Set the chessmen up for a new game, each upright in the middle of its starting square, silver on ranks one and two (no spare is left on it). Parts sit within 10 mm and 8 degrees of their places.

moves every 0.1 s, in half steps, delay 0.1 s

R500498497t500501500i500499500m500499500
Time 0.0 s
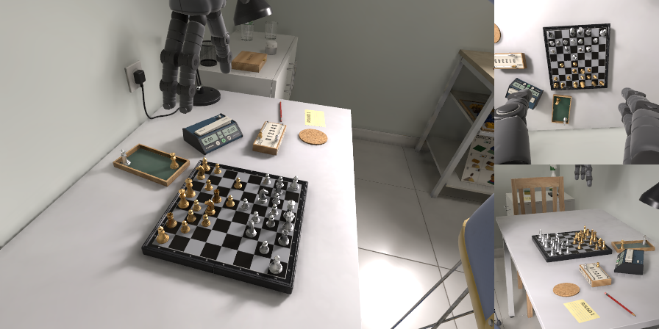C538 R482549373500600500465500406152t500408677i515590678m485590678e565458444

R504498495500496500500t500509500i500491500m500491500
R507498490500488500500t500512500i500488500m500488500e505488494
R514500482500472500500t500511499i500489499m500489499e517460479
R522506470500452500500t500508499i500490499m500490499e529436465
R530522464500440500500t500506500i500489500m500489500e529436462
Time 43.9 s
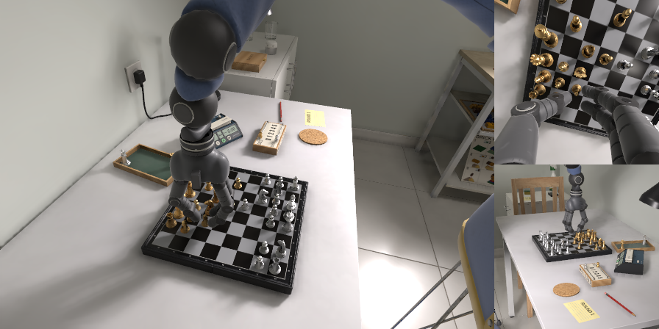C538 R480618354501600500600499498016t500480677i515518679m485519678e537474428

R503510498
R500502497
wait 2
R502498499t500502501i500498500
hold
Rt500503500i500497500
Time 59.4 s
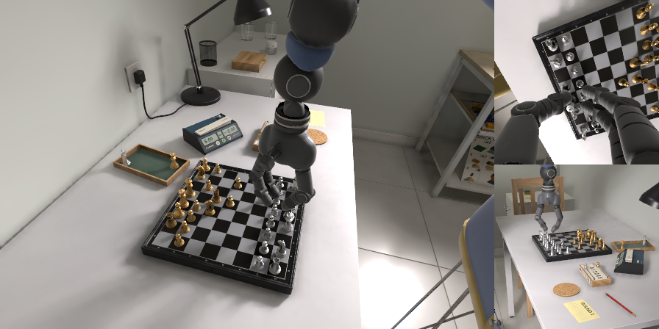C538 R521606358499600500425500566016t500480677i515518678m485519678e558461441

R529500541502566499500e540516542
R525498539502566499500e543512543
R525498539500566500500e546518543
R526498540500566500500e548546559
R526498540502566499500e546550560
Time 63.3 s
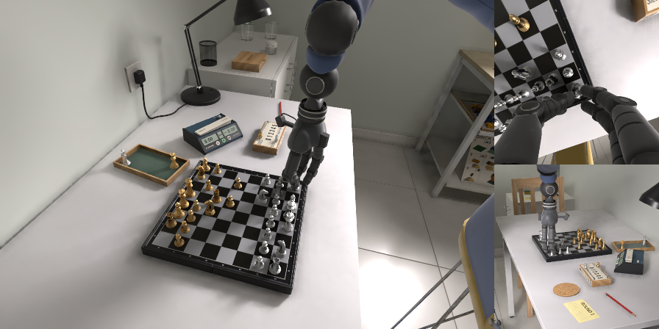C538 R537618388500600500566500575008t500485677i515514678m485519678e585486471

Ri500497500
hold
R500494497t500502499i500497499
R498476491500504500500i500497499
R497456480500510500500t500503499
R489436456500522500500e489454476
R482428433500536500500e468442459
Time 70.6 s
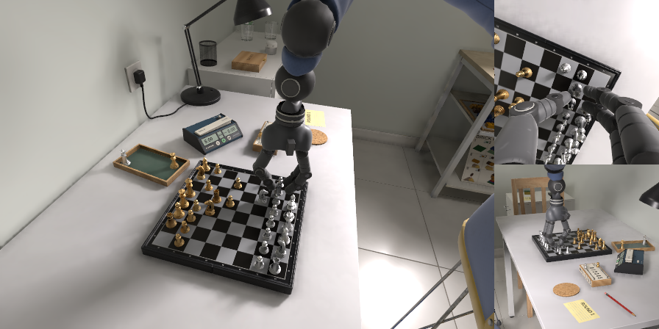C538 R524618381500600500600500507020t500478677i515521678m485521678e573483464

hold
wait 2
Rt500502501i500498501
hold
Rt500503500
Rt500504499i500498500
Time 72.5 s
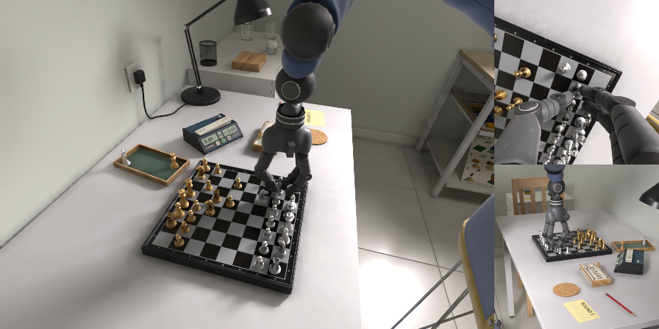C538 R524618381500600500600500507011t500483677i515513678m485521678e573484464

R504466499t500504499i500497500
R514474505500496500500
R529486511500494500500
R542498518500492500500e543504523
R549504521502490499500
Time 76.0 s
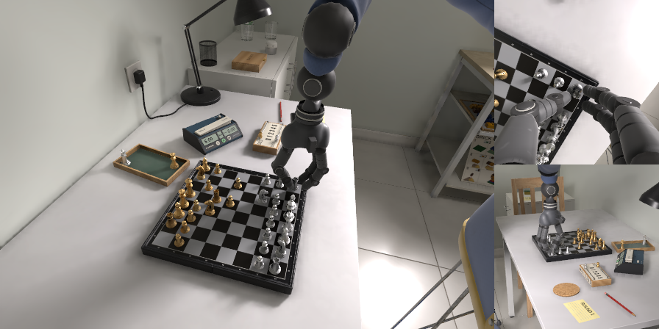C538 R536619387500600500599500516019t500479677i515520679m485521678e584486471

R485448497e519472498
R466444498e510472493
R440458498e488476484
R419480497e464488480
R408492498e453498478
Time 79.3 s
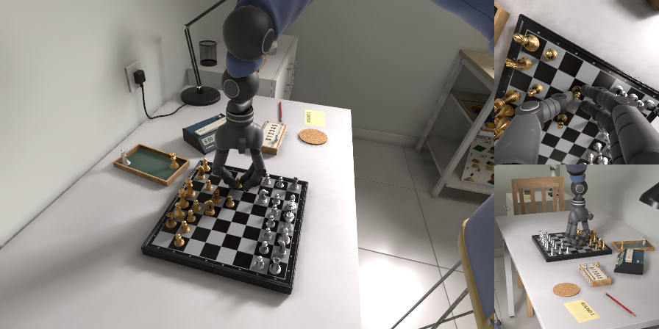C538 R498621387500600500599500516009t500485677i515516679m485519678e562486458

Ri500497499
hold
Rt500501499i500498499
Rt500502499i500497499
Rt500503499
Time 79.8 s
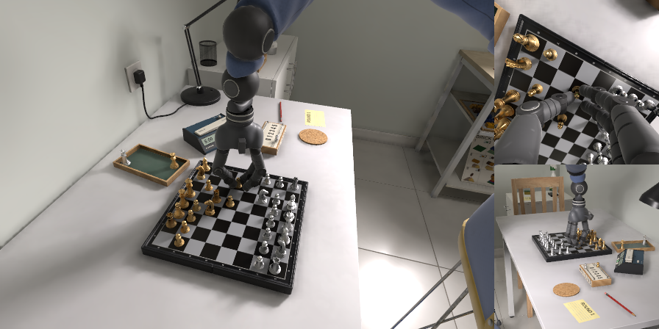C538 R498621387500600500599500516008t500485677i515513678m485519678e562486458

Rt500503499i500497499
R497488500i500497499
R491478502
R475468507500502500500t500501500
R459466512
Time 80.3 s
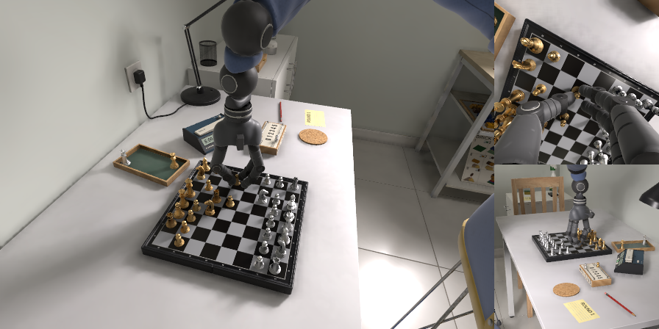C538 R497618387500600500599500516007t500487676i515513678m485519678e563485458

R447474516
R444486515e483498488
R454496513e481502489
R469502509e485508494
R485504504e496506501
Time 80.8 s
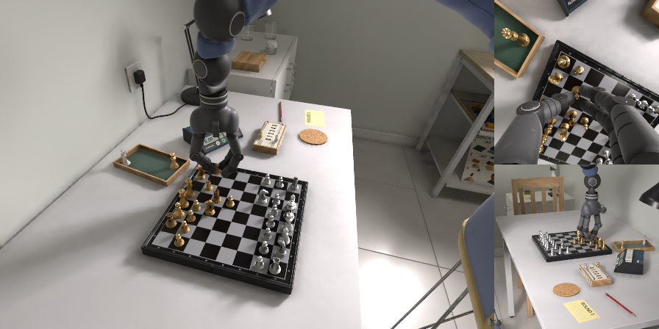C538 R483614392501600500599499515007t500486677i515513678m485519678e559483455

R496504501
R500502497
hold
R500500497
hold
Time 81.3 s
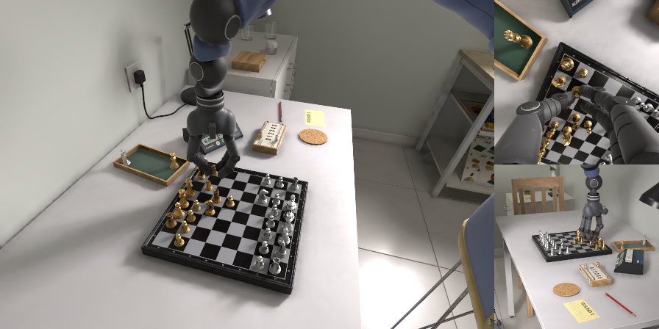C538 R482616392500600500599500515007t500486677i515513678m485519678e558483454

hold
hold
R502504496
R502514496
R500518497
R502518499
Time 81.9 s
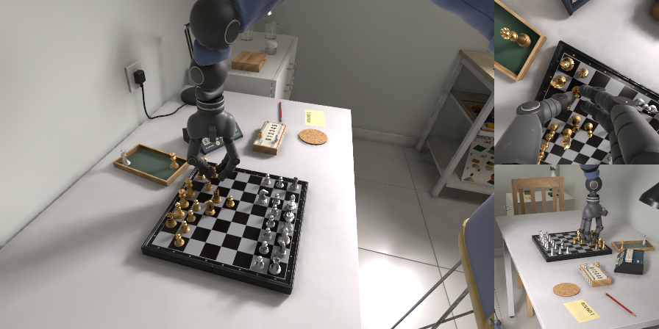C538 R482618392500600500599500515007t500486677i515513678m485519678e557485454

R502514499
R502506499
R500500497
hold
hold
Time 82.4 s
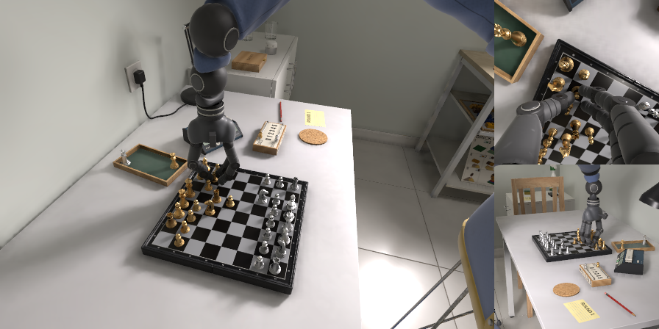C538 R482621392500600500599500515007t500486677i515513678m485519678e556487455

hold
Rt500498500i500502500
hold
hold
Rt500498500i500502500
hold
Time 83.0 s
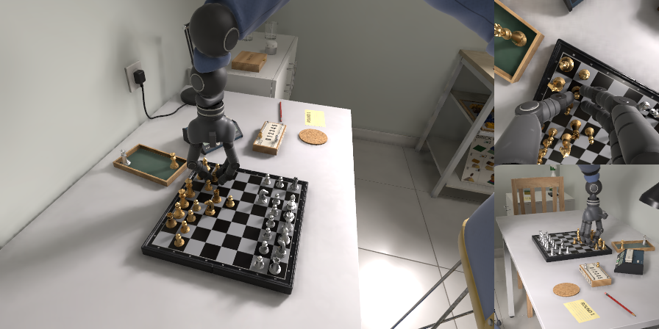C538 R482621392500600500599500515010t500484677i515514678m485519678e556487455

Rt500498500i500502500
Rt500498500i500502500
Rt500497500i500502500
Ri500502500
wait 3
R500476497
R500454493500504500500
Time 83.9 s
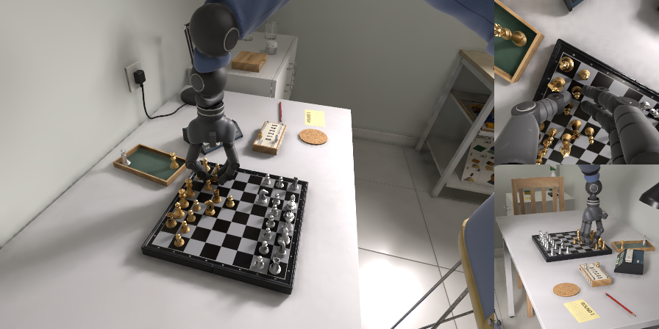C538 R482621392500600500599500515016t500480677i515518678m485519678e556487455

R491436479500522500500e503472490
R481432462500540500500e489474479
R469448450500554500500e472486471
R467474444500564500500
R465492441500568500500
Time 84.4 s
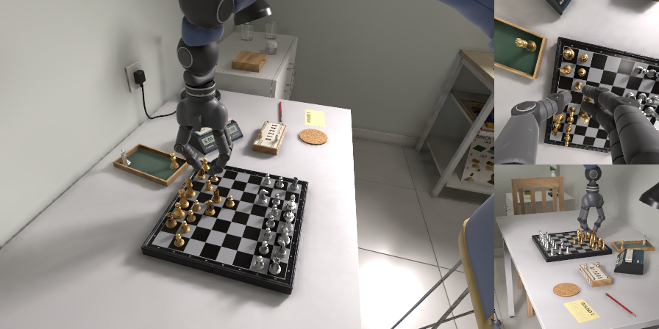C538 R477606384500600500598500482016t500480677i515518678m485519678e555480450

R465496441500568500500
R466498443500566500500e452520464
R467498444500568500500e454518463
R468498442500568500500e455522464
R469498443500566500500e458524465
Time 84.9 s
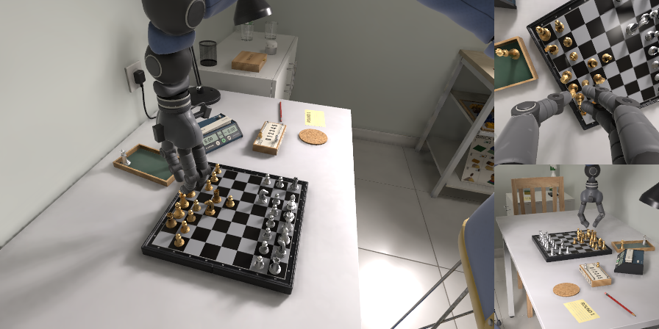C538 R467606368500600500567500426016t500480677i515518678m485519678e542484441

R467498444501566502500e461504456
R471498449501564502500e465490451
R478496459500548500500e473496465
R486498473500530500500e482510483
R493500488498516501500e491512495
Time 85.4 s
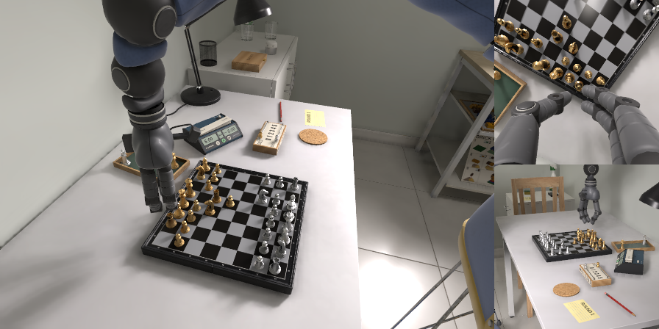C538 R460606356500600500520500402016t500480677i515518678m485519678e532485429

R499502496
hold
hold
hold
R502510496t500498500i500502500m500502500
R504522495
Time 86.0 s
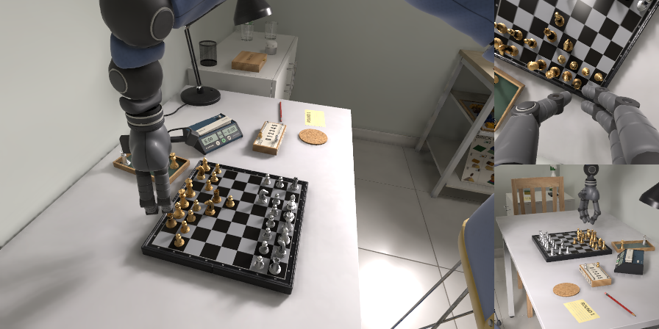C538 R459607355500600499516499401016t500480677i515518678m485519678e532486429

R504532495
R502536496503500500500
R502536499
R502528499
R502516499
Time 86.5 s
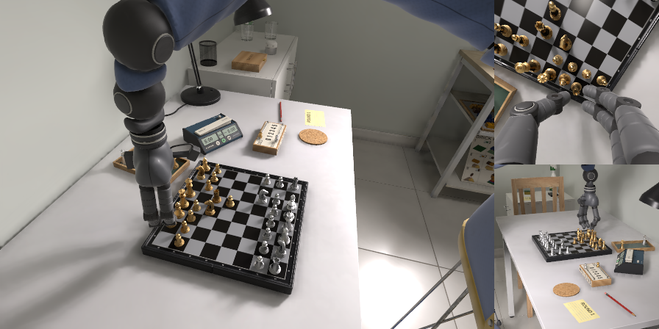C538 R459616354500600500516500401020t500478677i515520678m485521678e529491428

R502508496
hold
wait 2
Rt500503500i500498500
hold
Rt500503500
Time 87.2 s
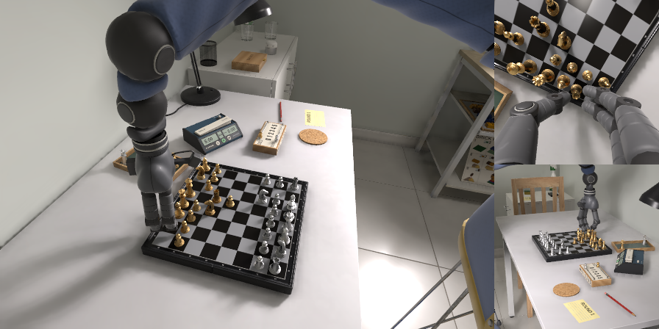C538 R459619354500600500516500401019t500478677i515520678m485521678e528493428

Rt500504500i500498501
hold
Ri500498500
Ri500496499
hold
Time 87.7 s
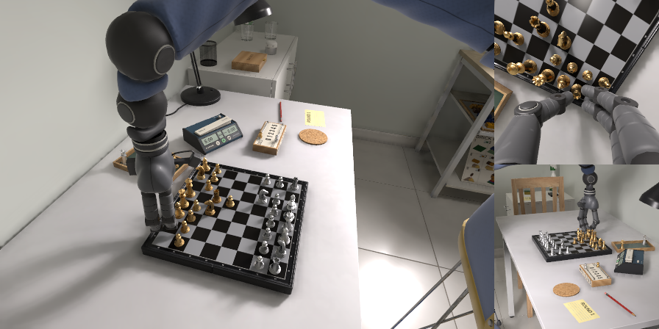C538 R459619354500600500516500401013t500483677i515517679m485521678e528493428

Ri500497500
Ri500497500
Rt500501499i500497499
Ri500496499
hold
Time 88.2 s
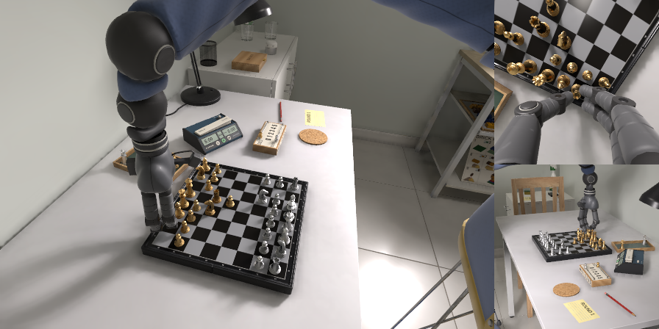C538 R459619354500600500516500401011t500483677i515514679m485521678e528493428

R501490494500502500500t500502499i500496499
R499482488500506500500t500503499
R496476468500514500500i500498499e490490480
R493474452500522500500t500504499
R493478455500520500500
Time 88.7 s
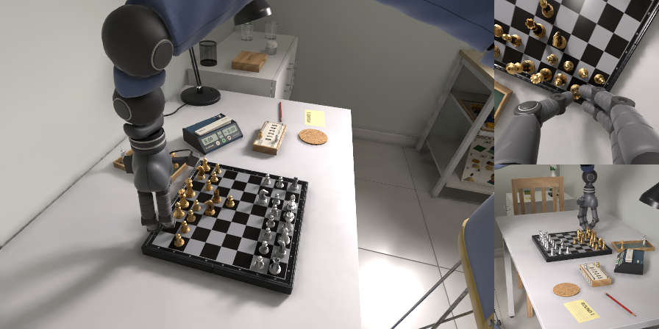C538 R459616351500600500510500401010t500484676i515513679m485521678e527492426

R496488468500516500500
R498496484
R500500493
R500500497
hold
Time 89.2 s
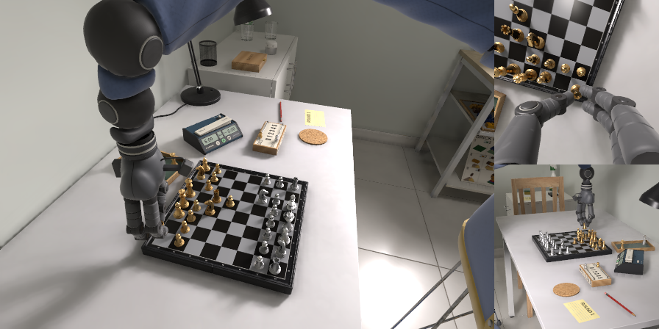C538 R458613344500600500498500400010t500485676i515514679m485521678e525492422

hold
R502506499
R502514499
R500520497
R500520497
R502514499
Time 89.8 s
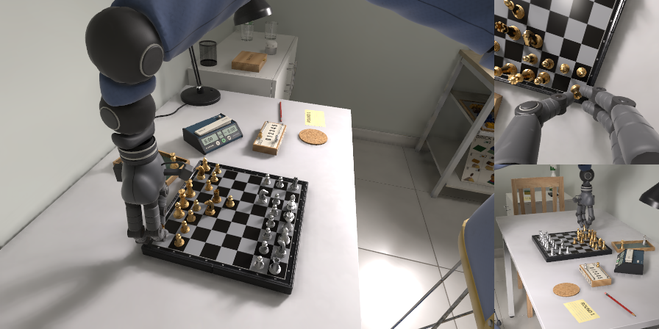C538 R457616344500600500498500400010t500485676i515514679m485521678e524494422

R502504499
hold
R500498497
hold
hold
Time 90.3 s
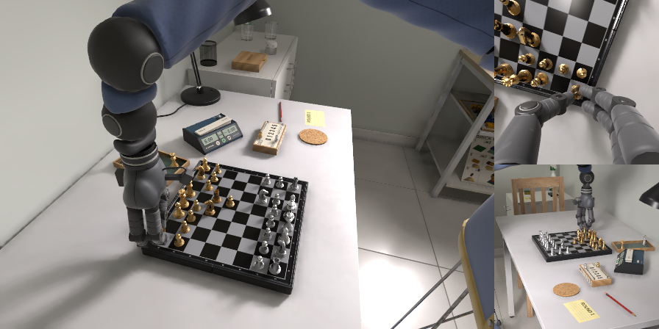C538 R457619344500600500498500400010t500485676i515514679m485521678e524495422

Rt500498500i500502500
hold
hold
Rt500498500i500502500
Rt500498500
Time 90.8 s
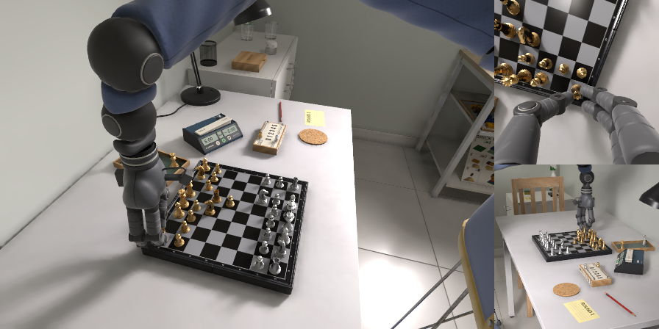C538 R457619344500600500498500400012t500483676i515516679m485521678e524495422

Rt500497500i500502500
Rt500497500i500502500
Rt500497500
Ri500502500
hold
Ri500502500
hold
R502496499i500501499
R502480499
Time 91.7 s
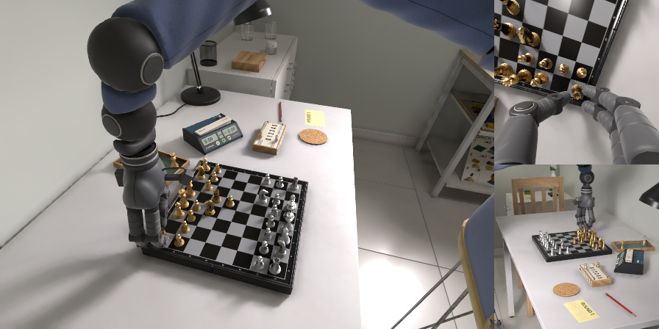C538 R457619344500600500498500400020t500478677i515520679m485521678e524495422

R503462500500502500500
R507446515500512500500e519470511
R511444537500524500500e531450517
R517456565500540500500e544452534
R523476586500552500500e548484556
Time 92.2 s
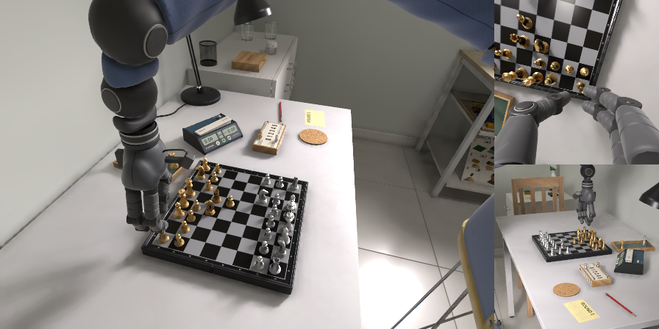C538 R458609349500600500489500401020t500478677i515520678m485521678e528487425

R526492599502558499500e552510571
R526498599502560499500e552518571
R527498598502560499500e554522570
R529498596500560500500e556520566
R530498595500560500500e559498553
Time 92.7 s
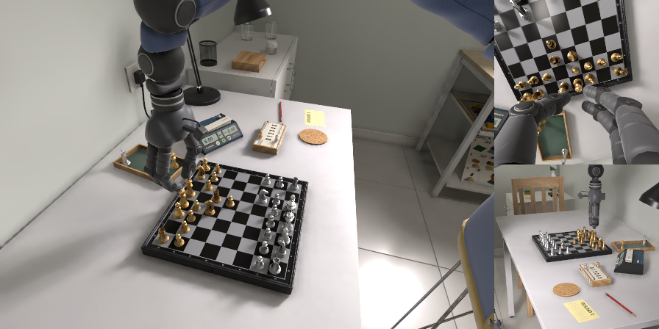C538 R465606375500600500440500420020t500478677i515520678m485521678e543487443

R529498596502560499500e559484543
R529496594502558499500e556496543
R527500588502554499500e551516547
R520498565502540499500e538516536
R512498539502526499500e523508520
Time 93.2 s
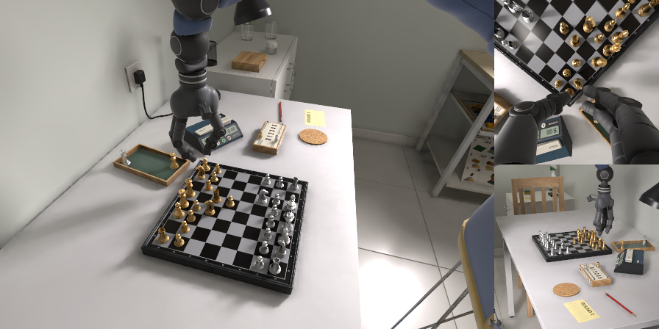C538 R472606401500600499407500465020t500478677i515520678m485521678e560487457

R507500515
hold
R500498497
R500498497
hold
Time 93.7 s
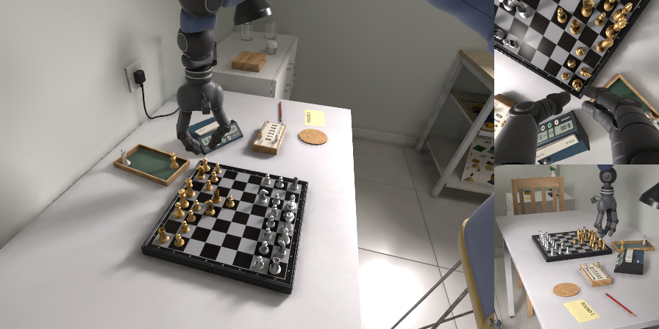C538 R474607407500600500403500476020t500478677i515520678m485521678e563488460

hold
R499508498
R497518500
R497530500
R499536498
R502532499
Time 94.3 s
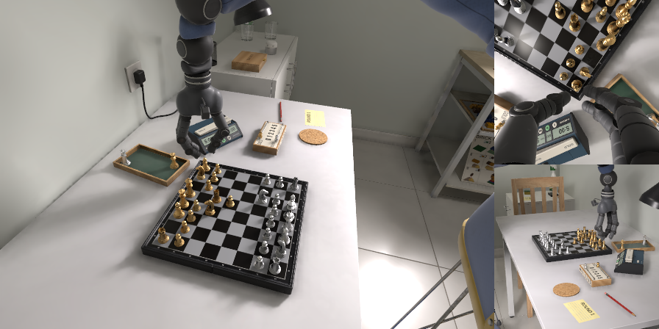C538 R473611407500600500403500475020t500478677i515520678m485521678e562490460

R502524499
R503514498
R502508496
hold
hold
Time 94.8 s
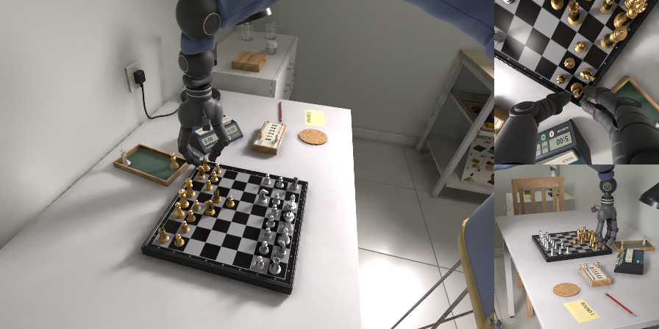C538 R474618407500600500403500475020t500478677i515520678m485521678e560494460

hold
hold
Rt500502501i500498501
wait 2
Rt500503500i500498500
Rt500504500i500498500
Ri500498500
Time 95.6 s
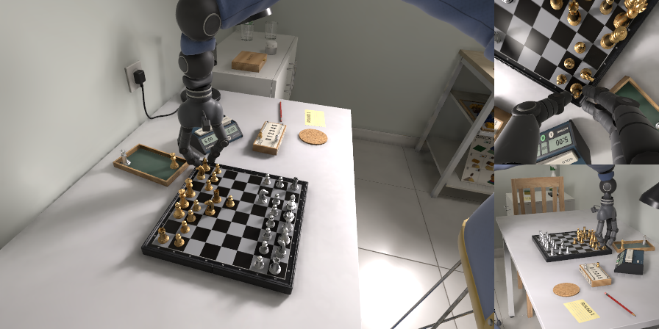C538 R474618407500600500403500475016t500480677i515518679m485521678e560494460

Rt500504499i500497500
Ri500497500
Ri500497500
Ri500497500
Ri500498499
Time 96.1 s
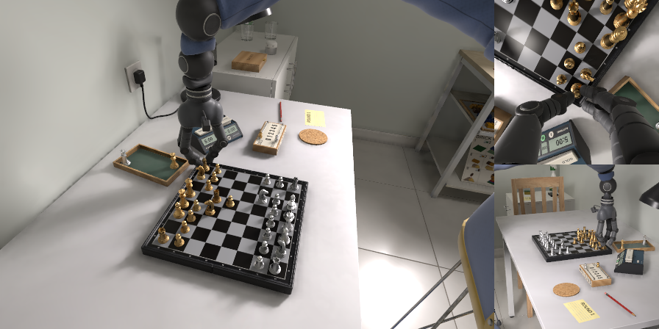C538 R474618407500600500403500475010t500485677i515515679m485521678e560494460

Rt500501500i500497499
R502494499t500502500i500496499
R502480499i500496499e504488499
R500462497500502500500t500503500
R498446491
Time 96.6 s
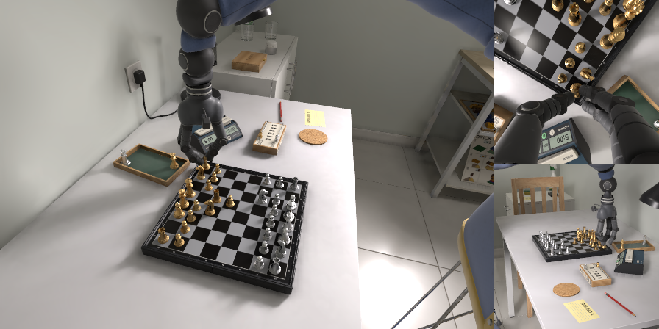C538 R474615407500600500403500476008t500486677i515513679m485521678e561493460

R499442486500502500500t500502499i500497499
R497456477500502500500i500498499
R494478469500504500500
R492490460500506500500e478494481
R493496455500506500500
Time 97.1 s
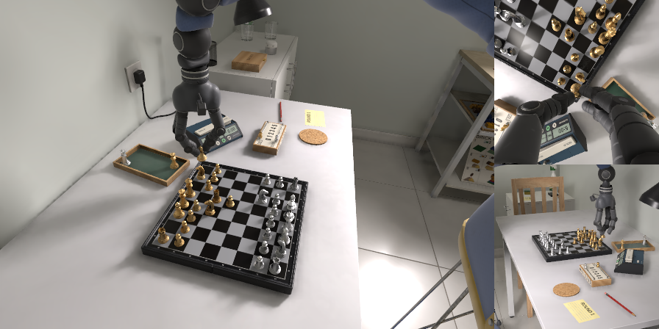C538 R472605402500600500402500479008t500486677i515514679m485521678e561488458

R493496452500506500500
R493498455500506500500
R493504465500504500500
R495510471500504500500
R498512481
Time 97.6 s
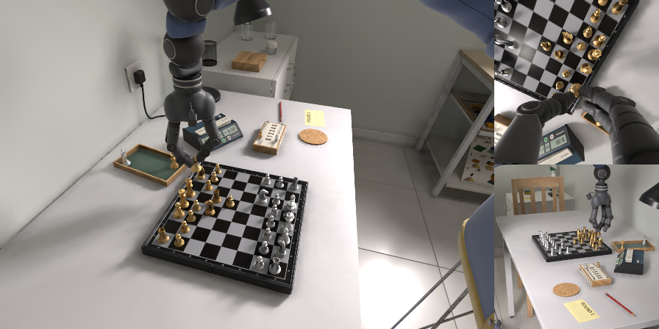C538 R470606391500600500401500483008t500486677i515514679m485521678e554487453

R500510490
R499506496
R500502497
hold
hold
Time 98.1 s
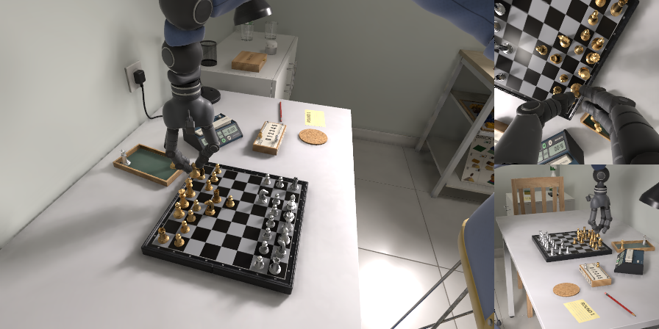C538 R470609389500600500401500484008t500486677i515514679m485521678e552489452

R503512498500504500500
R505528496500508500500e494516502
R503536498
R500532497
R500524497
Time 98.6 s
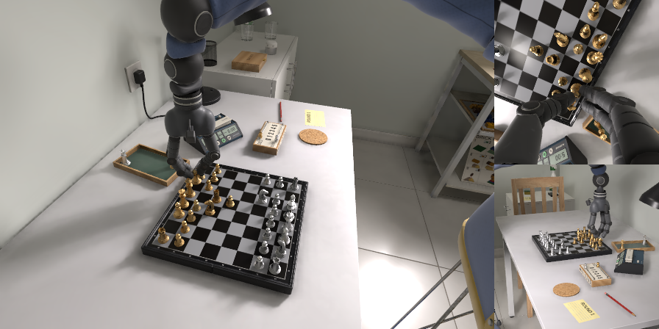C538 R470615389500600500401500488008t500486677i515514679m485521678e551492452

R502512499501500502500
R503504498
hold
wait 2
Rt500498500i500502500
hold
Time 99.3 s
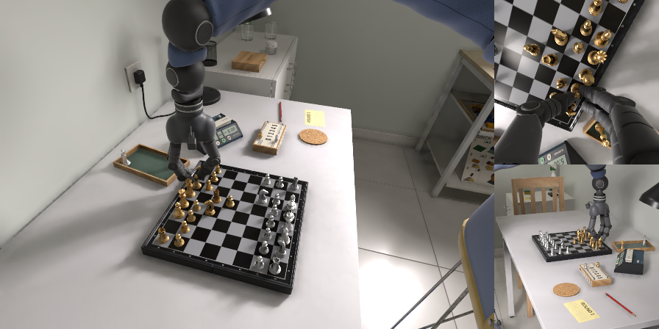C538 R470618389500600500401500488008t500486677i515513678m485521678e550494453

hold
Rt500498500i500502500
hold
Rt500498500i500502500
Rt500498500i500502500
hold
Rt500498500i500502500
Rt500498500
Rt500497500i500502500
hold
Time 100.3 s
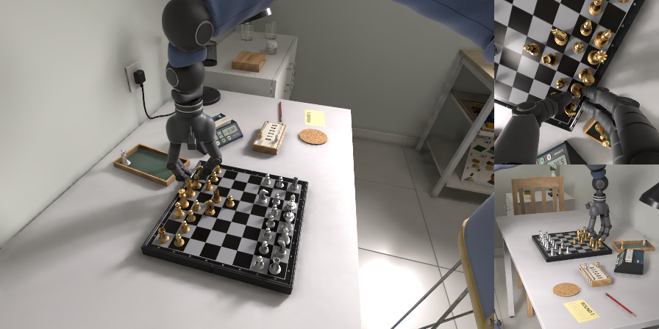C538 R470618389500600500401500488017t500480677i515519679m485521678e550494453

R500494497
R500482497
R500466497
R502450499
R504446495e510472497
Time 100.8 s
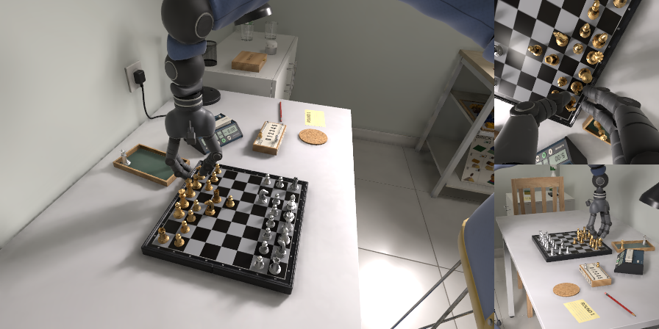C538 R470614389500600500401500488019t500478677i515520679m485521678e551493453

R516458485500502500500
R531478471500504500500
R549490455500506500500
R561496445500506497500e501498502
R552498453500504497500e500498500
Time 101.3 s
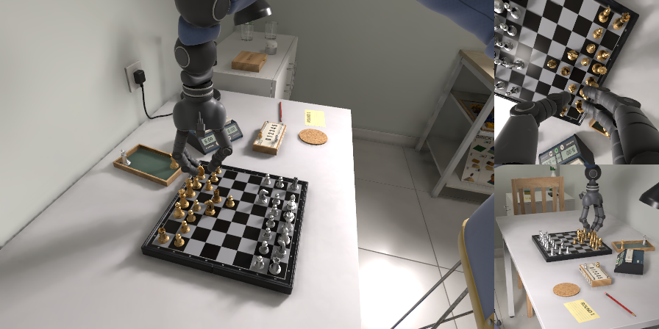C538 R478606382499600500400499491019t500478677i515520679m485521678e554488453

R533498467500504500500e500502500
R518500484
R506500495
hold
R500500497
